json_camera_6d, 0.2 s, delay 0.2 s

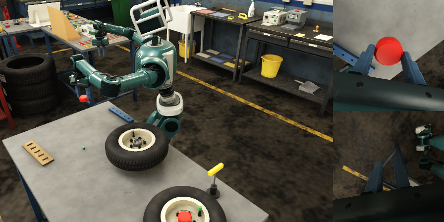R -473 -414 1950, -1 85 52, 100 0 2, 20. L -461 -83 1486, -1 85 53, -95 -17 26, 50. Base. Camera 922, 1 -85 -53
{"right": {"position": [-0.473, -0.414, 1.950], "rotation": [-0.015, -0.520, 0.854, 1.000, 0.001, 0.018], "gripper": 0.020}, "left": {"position": [-0.461, -0.083, 1.486], "rotation": [-0.314, 0.497, -0.809, -0.949, -0.173, 0.263], "gripper": 0.050}, "base": [0.000, 0.000, 0.000]}

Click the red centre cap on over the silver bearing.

{"right": {"position": [-0.472, -0.414, 1.950], "rotation": [-0.015, -0.519, 0.855, 1.000, 0.003, 0.019], "gripper": 0.020}, "left": {"position": [-0.462, -0.083, 1.486], "rotation": [-0.314, 0.495, -0.810, -0.949, -0.171, 0.264], "gripper": 0.040}, "base": [-0.003, 0.000, 0.074]}
